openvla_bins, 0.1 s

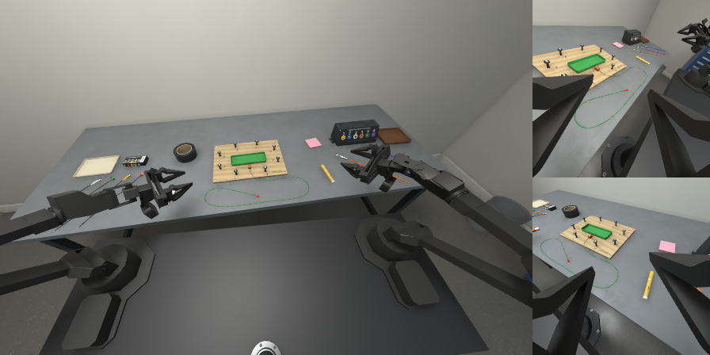R 300 -68 644, -59 -25 77, 67 -68 29, 66. L -277 7 608, 76 -25 60, 62 56 -55, 66. Camera 1502, 0 -64 -77

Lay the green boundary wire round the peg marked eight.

128 128 128 128 128 128 228 128 128 128 128 128 128 255
